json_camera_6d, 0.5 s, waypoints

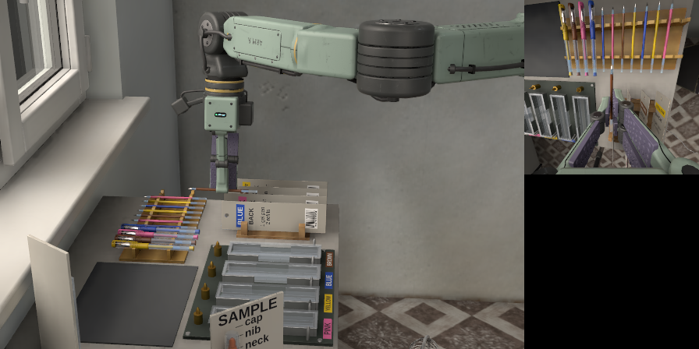R -65 13 1366, -3 97 23, 9 -23 97, 3. Base. Camera 633, 0 -92 -39
{"arm": {"position": [-0.065, 0.013, 1.366], "rotation": [-0.995, -0.047, 0.083, 0.092, -0.232, 0.968], "gripper": 0.003}, "base": [0.000, 0.000, 0.000]}

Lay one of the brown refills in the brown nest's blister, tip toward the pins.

{"arm": {"position": [0.006, 0.059, 1.283], "rotation": [-0.995, -0.039, 0.087, 0.095, -0.365, 0.926], "gripper": 0.000}, "base": [0.000, 0.000, 0.000]}
